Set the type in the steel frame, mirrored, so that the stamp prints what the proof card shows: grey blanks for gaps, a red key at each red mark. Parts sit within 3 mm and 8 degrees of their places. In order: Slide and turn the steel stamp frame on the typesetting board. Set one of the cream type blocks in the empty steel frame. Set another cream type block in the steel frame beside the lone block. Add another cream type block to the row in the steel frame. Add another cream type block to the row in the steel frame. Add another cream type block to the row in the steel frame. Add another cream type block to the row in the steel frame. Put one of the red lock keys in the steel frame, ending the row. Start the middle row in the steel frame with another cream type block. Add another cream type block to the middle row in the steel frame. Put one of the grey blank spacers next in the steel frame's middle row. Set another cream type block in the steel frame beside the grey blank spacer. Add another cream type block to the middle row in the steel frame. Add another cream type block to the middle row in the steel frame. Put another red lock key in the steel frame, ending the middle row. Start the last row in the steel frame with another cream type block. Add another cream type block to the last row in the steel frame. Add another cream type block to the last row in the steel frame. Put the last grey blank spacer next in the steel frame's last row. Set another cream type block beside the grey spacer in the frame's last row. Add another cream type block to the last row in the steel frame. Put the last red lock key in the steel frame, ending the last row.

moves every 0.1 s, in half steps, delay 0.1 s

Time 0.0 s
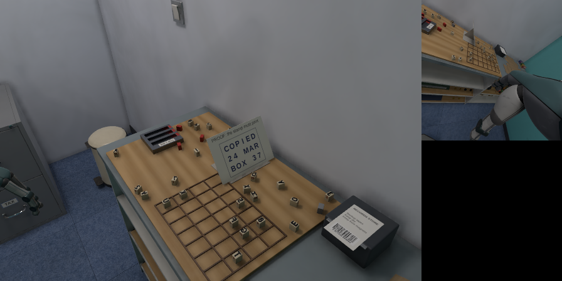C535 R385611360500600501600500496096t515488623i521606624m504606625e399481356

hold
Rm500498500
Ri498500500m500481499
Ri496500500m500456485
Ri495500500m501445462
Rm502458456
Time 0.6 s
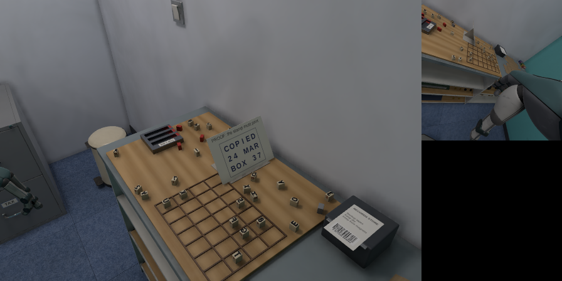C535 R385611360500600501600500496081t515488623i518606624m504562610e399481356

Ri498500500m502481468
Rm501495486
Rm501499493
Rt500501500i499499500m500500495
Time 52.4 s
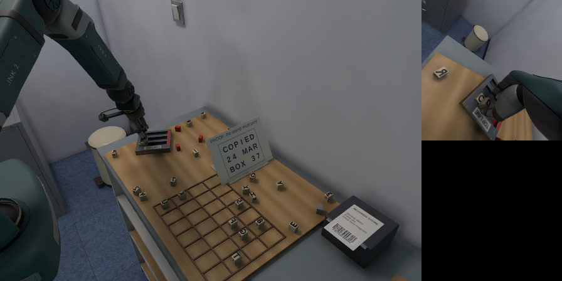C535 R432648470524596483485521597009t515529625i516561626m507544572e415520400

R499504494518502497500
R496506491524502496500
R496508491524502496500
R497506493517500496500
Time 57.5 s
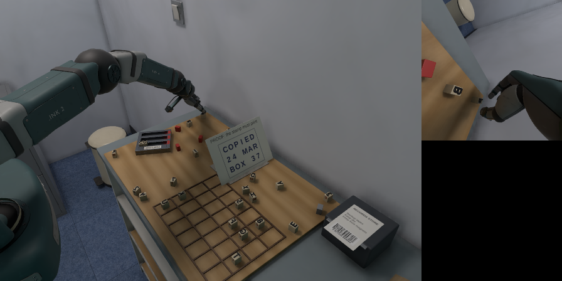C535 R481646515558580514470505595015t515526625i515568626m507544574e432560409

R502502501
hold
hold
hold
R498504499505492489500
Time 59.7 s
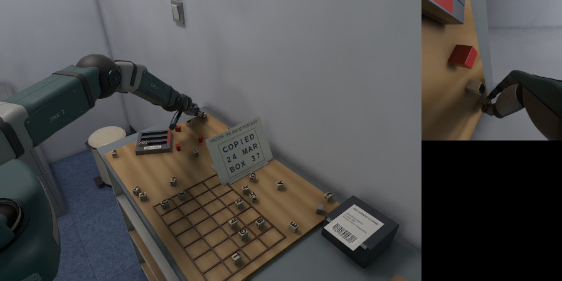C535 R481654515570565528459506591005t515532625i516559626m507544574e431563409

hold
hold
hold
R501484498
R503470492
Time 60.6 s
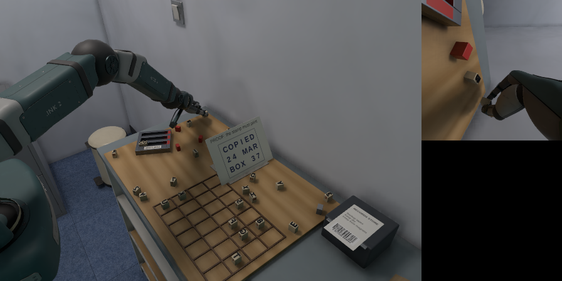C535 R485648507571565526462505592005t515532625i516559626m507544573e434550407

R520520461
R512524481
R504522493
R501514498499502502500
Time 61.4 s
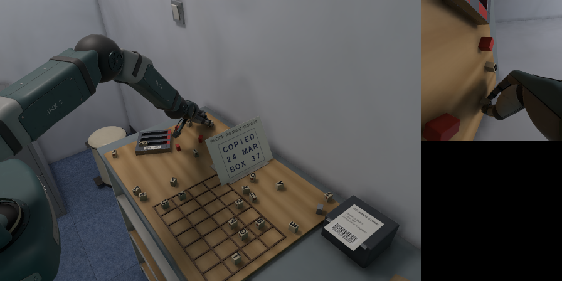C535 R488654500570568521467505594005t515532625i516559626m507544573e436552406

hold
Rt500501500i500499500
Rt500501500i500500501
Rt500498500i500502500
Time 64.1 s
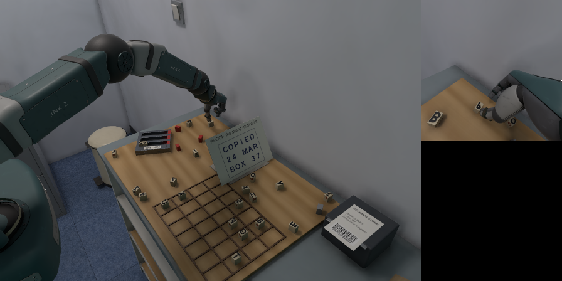C535 R493646497478595522582506557016t515525625i515569626m507544574e443551402

R505500496502512508500
R504500498500506504500
hold
R501500498502502501500
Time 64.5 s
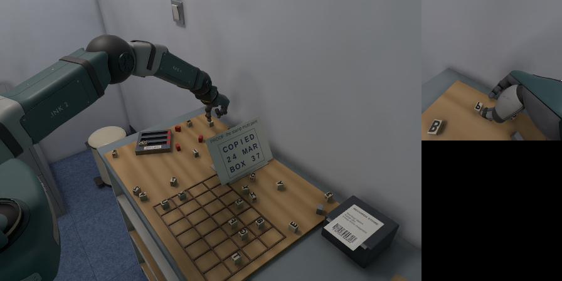C535 R494646497475594524585509552016t515525625i515569626m507544574e443551402

hold
hold
R490502505498496499500
R482508510498494499500
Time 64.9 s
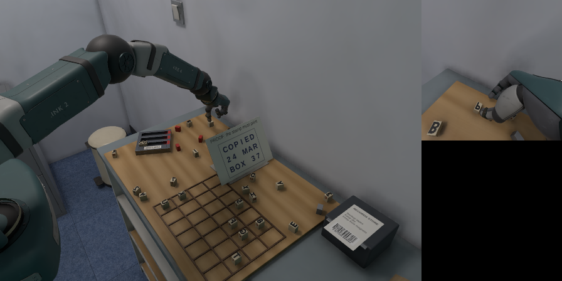C535 R494646497475594525585509551016t515525625i515569626m507544574e443551402

R482516510498494499500
R486522508
R492522505
R497520501
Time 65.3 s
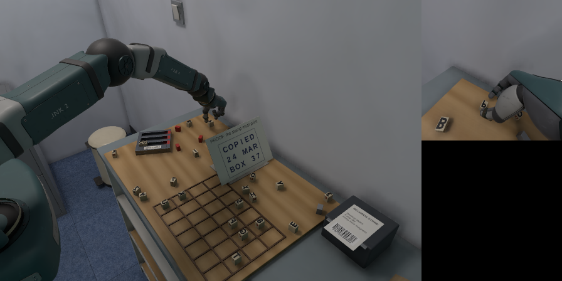C535 R490650499475594523584509554016t515525625i515569626m507544574e442554403

R500512500
hold
hold
hold
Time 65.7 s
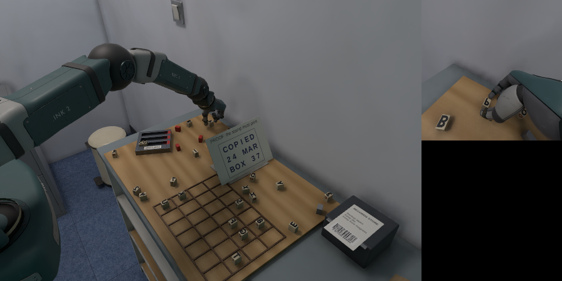C535 R490652499475594523584509554016t515525625i515569626m507544574e442556403

Rt500507500i500494500
hold
Rt500507500i500493500
Rt500506500i501493500
Rt500502499i500496499
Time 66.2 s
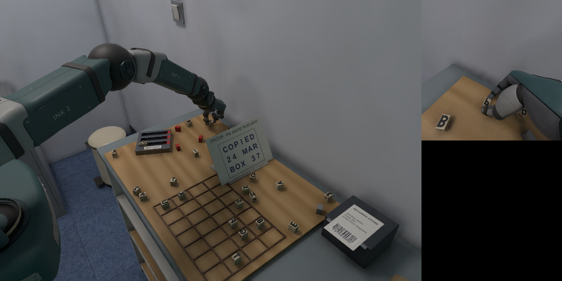C535 R490652499475594523584509554008t515531625i515563626m507544574e442556403

Rm500500499
Rm500500498
Ri500498499
hold
hold
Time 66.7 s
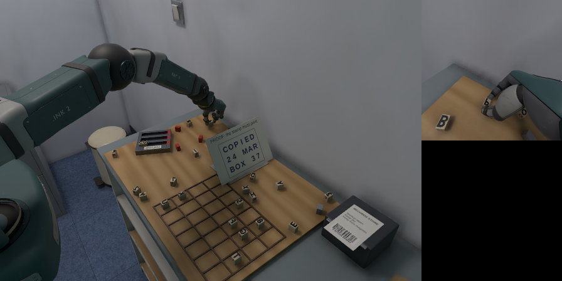C535 R490652499475594523584509554008t515530624i515562626m507544572e442556403

R500498500493490496500
R502498501488478490500
R502500501480462483500
R502500501475450475500
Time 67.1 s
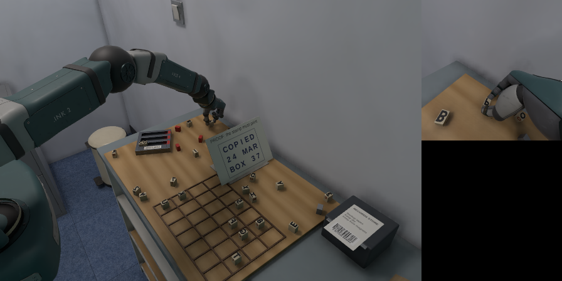C535 R491652498481598508572508568008t515530624i515563626m507544572e442558403

R502500501474440470500
R502500501475434468500
R501502498478432463500
R501500498484434462500
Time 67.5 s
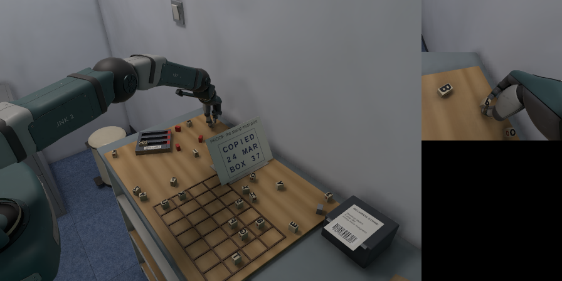C535 R492652498503599490541508591008t515530624i515562625m507544572e441564404

R499500497488440462500
R499502497492446464500
R501502498495458471500
R499502497498470477500
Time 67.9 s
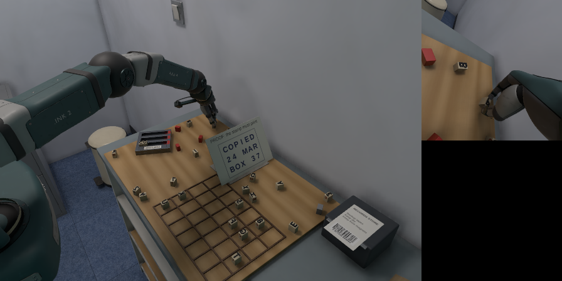C535 R493652497531594490506509599008t515530624i515562625m507544572e440560405

R498500499501482484500
R498500499500488488500
R500492500500492493500
R498478499
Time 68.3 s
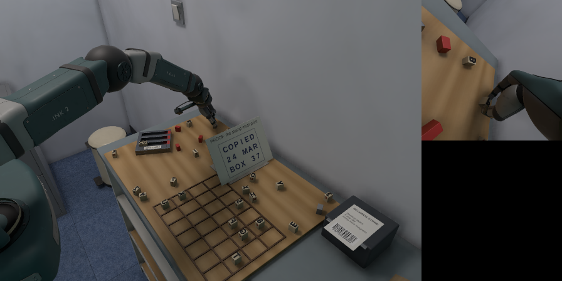C535 R493652497541591494496509600008t515530624i515562625m507544572e440556405

R481460493499498502500
R456448487497500505500
R423454476496500510500
R397468464495500511500
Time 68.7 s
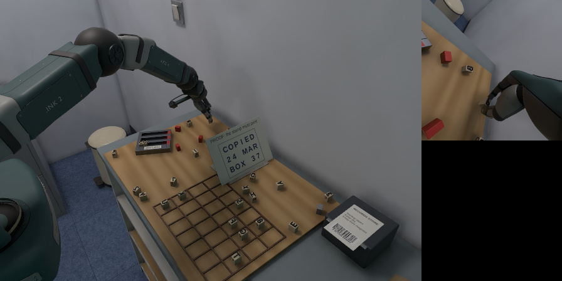C535 R482642494537592493494510599008t515530624i515562625m507544572e436543403

R385480454494500513500
R384488448492500514500
R386496445490502515500
R388502442490502515500
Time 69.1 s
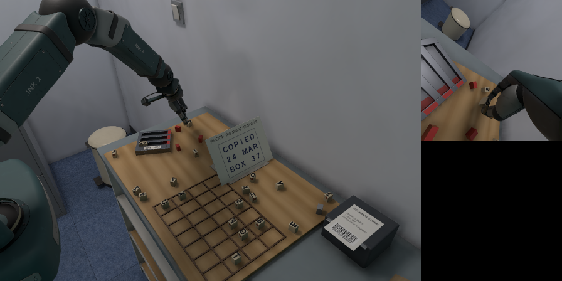C535 R461640484530595489494513599008t515530624i515562625m507544572e427527400

R395506441490500512500
R406508443492498509500
R425508451493498507500
R443508462
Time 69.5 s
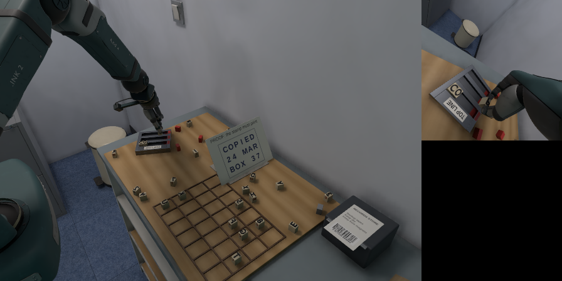C535 R440642471523596484492518598008t515530624i515562625m507544572e419518398

R464508478498500503500
R483508489
R495508497
R499504502497500501500
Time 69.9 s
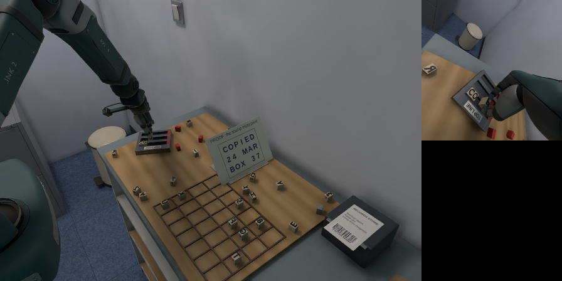C535 R437643469522596484491519598008t515530624i515562625m507544572e417517397

R499502502
R500500500
hold
hold
hold
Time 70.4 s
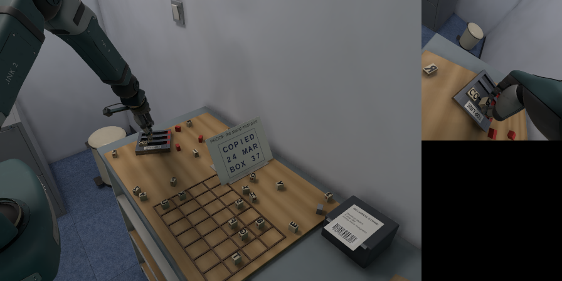C535 R437643469522596483491520598008t515530624i515562625m507544572e417517398

R498506499503504502500
R498512499503506502500
R496516500
R494514501499500502500
R494512501497500501500
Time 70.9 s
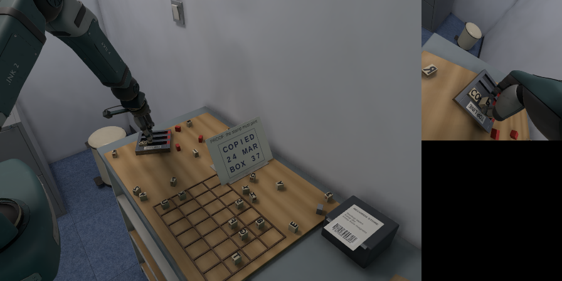C535 R436646469520597484494518598008t515530624i515562625m507544572e417519399

R496508500
R497504501
R499502502503500499500
R498502499508500498500
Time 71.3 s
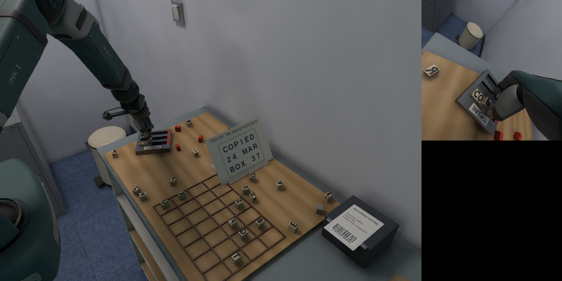C535 R436647469520597483493519598008t515530624i515562625m507544572e417520399

R498504496517502496500
R496508491524502496500
R497510489525502494500
R497508493517500496500
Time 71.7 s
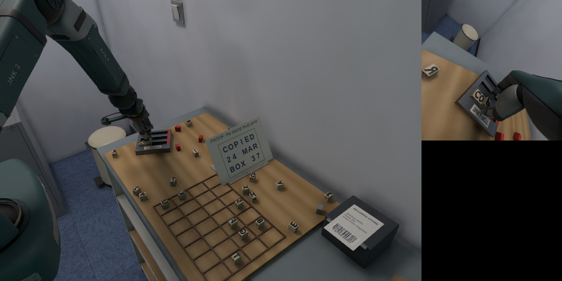C535 R435649469522597495495507600008t515530624i515562625m507544572e417519399

hold
hold
hold
Rt501501500i500499500
Rt500499500i500499500
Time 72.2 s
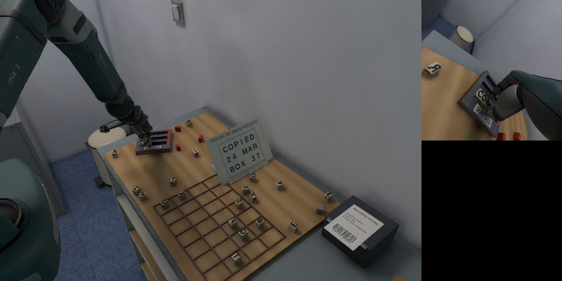C535 R435649468523597500495502600008t515530624i515562625m507544572e417520399

Rt500498500i500502500
Rt500496500i500504500
Ri500504500
Rt500498500i500503500
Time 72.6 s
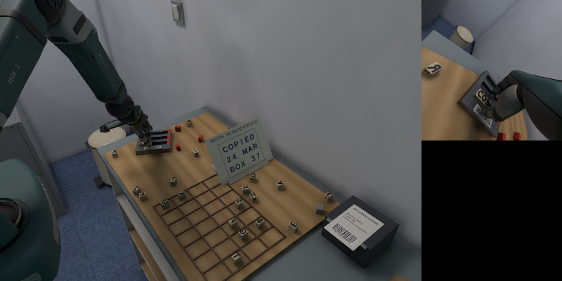C535 R435649469523597500495502600012t515527625i515565626m507544572e417520399

Rm500500501
hold
Rm499500502
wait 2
R504484498501504503500
R509468496501510506500
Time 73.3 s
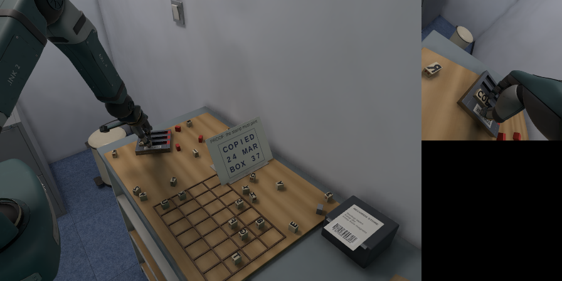C535 R435649468523597499495502600014t515526624i515567626m506544574e417519399

R532466490504524512500
R558474482506542520500
R584484472511562531500
R596488463516576538500
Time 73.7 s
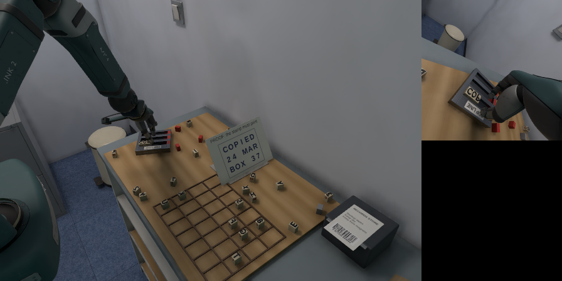C535 R443643466512599499517499598014t515526624i515567626m506544574e422515394

R600496457518580539500
R595502453518578539500
R585508454517568534500
R574508457516558527500
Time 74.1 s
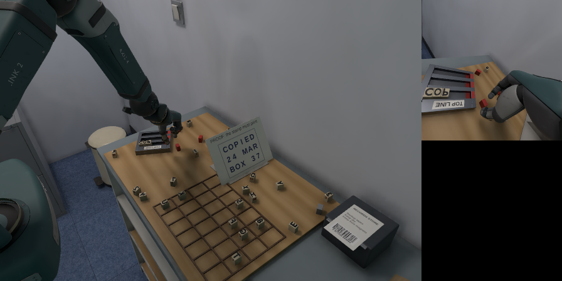C535 R461642458486598513568500574014t515526624i515567626m506544574e432515389

R561510463514544518500
R548512469509532513500
R533514481505520508500
R520514491502510504500
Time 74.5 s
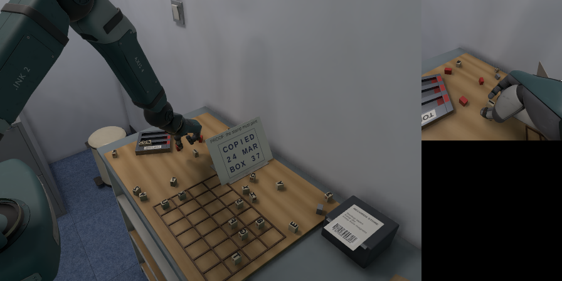C535 R472645452479594526586505551014t515526624i515567626m506544574e438516387

R509510496
R504504498
R503500499500500500500
hold
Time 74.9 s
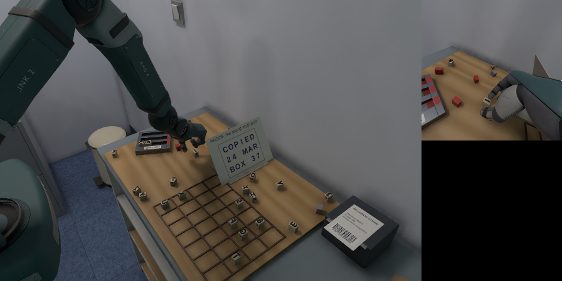C535 R473646451479594528587505549014t515526624i515567626m506544574e439518388

hold
hold
R510504506498500499500
R520510510
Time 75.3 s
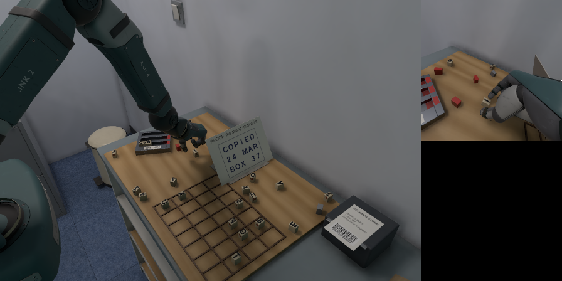C535 R475647452479594527587505549014t515526624i515567626m506544574e439518388

R520520510498498499500
R510528506
R503528502
R503522499500500500500
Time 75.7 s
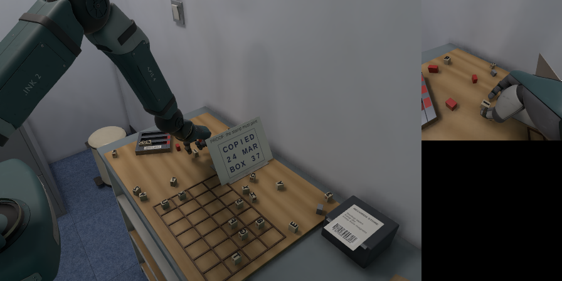C535 R477652453479594526587505549014t515526624i515567626m506544574e441523390

R501512498
hold
hold
hold
Rt500506500i500494500
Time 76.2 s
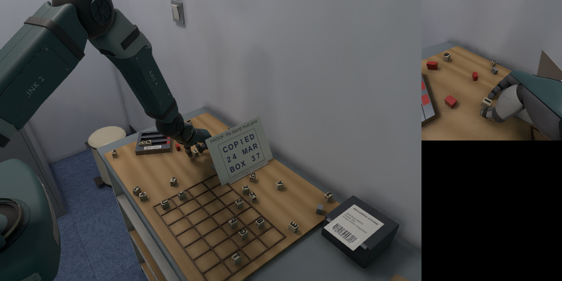C535 R477653453479594526587505549014t515526624i515567626m506544574e442524391

hold
Ri500494500
Rt500505500i500494500
Rt500505500i500494500
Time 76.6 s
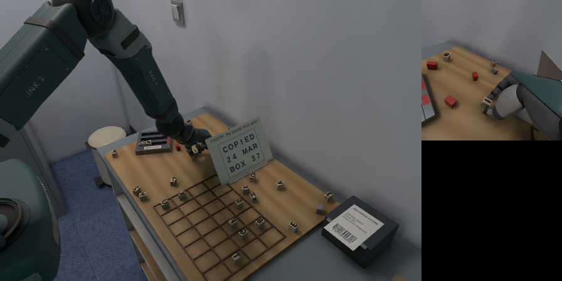C535 R477653453479594526587505549005t515532625i516560626m506544574e442524391

Rt500505500i501493500
Rt501502499i501497499m500500499
R500502500
Rm500500498
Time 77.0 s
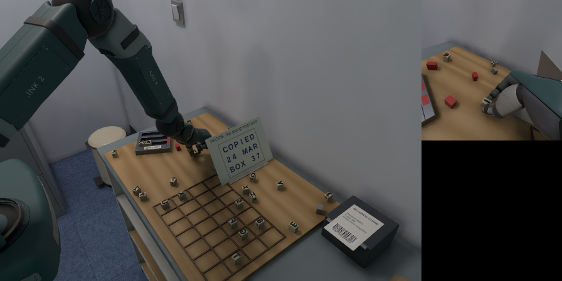C535 R477653453479594526587505549004t515533625i516558626m506544574e442524391

Rt500502499i500498499
hold
hold
R502500501493490496500
R501500503486478492500
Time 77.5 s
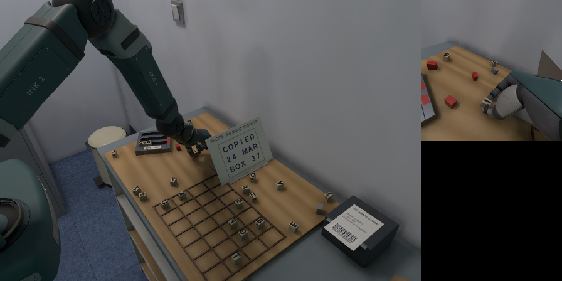C535 R477653453480595524586505551004t515532624i516558626m506544572e442524391

R500498504477462483500
R500500504473450476500
R498500503471440470500
R496500502474434467500
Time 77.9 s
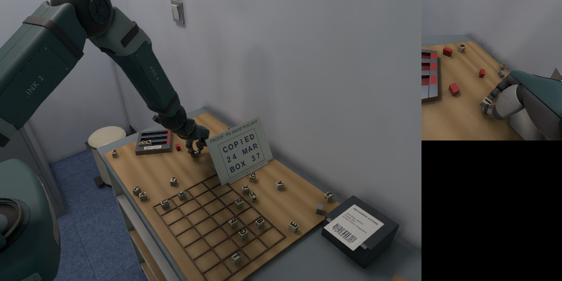C535 R477653453491600501565505576004t515532624i516558626m506544572e441524391

R496500502476432464500
R497502501481434459500
R496502500485434455500
R494504499489436453500
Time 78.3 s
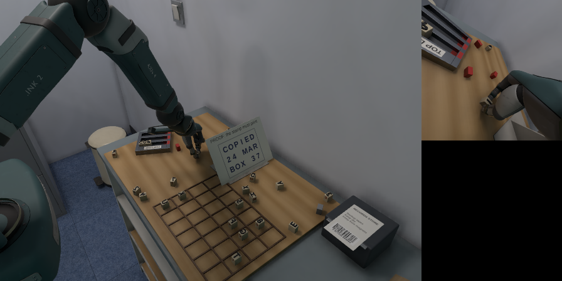C535 R478653453523597490524505597004t515532624i516558626m506544572e439524392

R493504496494440449500
R494506494498444447500
R494506494504454448500
R495506497505464454500
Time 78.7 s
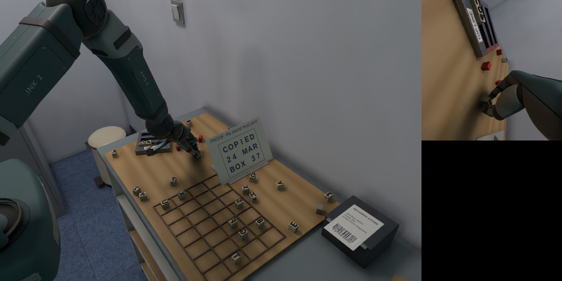C535 R478654452558581504486505599004t515532624i516558626m506544572e438525394

R498506496506474464500
R498504496505484473500
R499502497504492486500
hold
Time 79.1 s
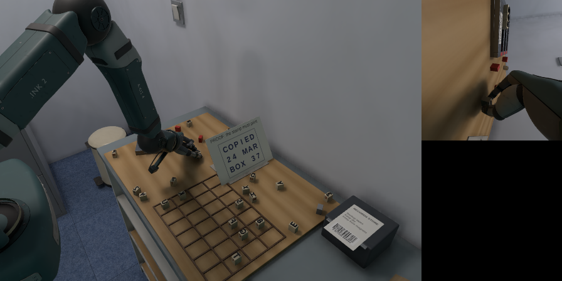C535 R478654452572568516474505596004t515532624i516558626m506544572e438529396

hold
R500500500500500500500
hold
Rt500501500i500499500
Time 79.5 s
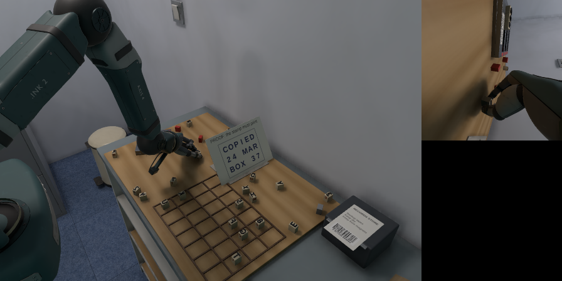C535 R478654452572568516474505596004t515532624i516558626m506544572e438529396

Rt501500500i500501500
Rt500498500i500502500
Rt500496500i500504500
Rt500495500i500505500
